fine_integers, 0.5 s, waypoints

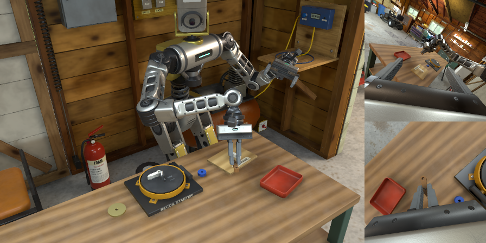R 533 -345 109, 31 -32 -89, -71 -71 1, 11. L 431 108 236, 28 -96 -7, -90 -29 32, 110. Base. Camera 1015 -1079 745, -61 62 -49, 73 69 -4
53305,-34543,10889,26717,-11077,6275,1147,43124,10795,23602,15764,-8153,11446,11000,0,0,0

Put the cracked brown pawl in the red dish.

61370,-25968,9671,29897,-3223,7112,826,43118,10792,23588,15760,-8153,11446,11000,2,0,0
